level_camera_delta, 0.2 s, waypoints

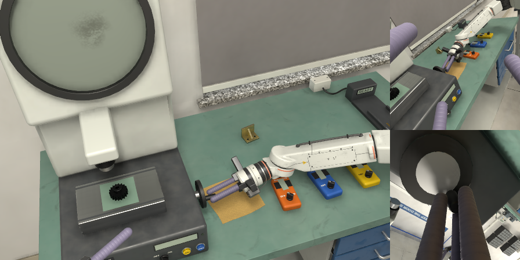R -15 951 770, -91 21 -36, 19 98 7, 18. L -151 669 394, 61 12 79, 79 6 -61, 116. Camera 1048, -5 66 75, 100 7 0

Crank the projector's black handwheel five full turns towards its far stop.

R493482519500500500494 L500500500
